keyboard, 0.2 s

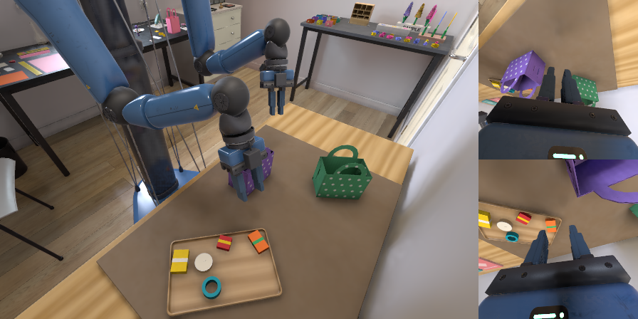R 34 425 338, 21 93 -29, 80 0 60, 41. L 127 391 636, 7 91 -40, 99 0 16, 16. Base. Camera 552, 1 69 72, 100 -2 0

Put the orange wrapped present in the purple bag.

R> a1 f31 s33 e4 x1
